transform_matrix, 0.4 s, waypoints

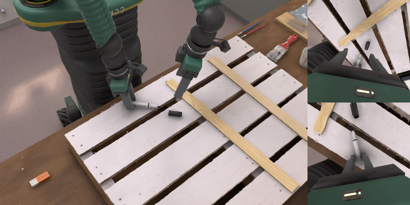R 422 -68 131, 12 17 -98, 79 -61 0, 28. L 499 67 229, -12 -17 -98, 79 -61 1, 80. Camera 1023 -368 1004, -51 33 -79, 51 86 3
right matrix: 0.599 0.791 0.123 0.422 0.774 -0.611 0.166 -0.068 0.206 -0.004 -0.979 0.131; gripper: 0.028
left matrix: 0.600 0.791 -0.117 0.499 0.773 -0.611 -0.170 0.067 -0.206 0.012 -0.979 0.229; gripper: 0.080

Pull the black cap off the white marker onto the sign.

right matrix: 0.599 0.792 0.122 0.423 0.774 -0.611 0.166 -0.068 0.206 -0.005 -0.979 0.131; gripper: 0.037
left matrix: 0.598 0.791 -0.130 0.491 0.774 -0.612 -0.166 0.075 -0.211 -0.002 -0.978 0.241; gripper: 0.110
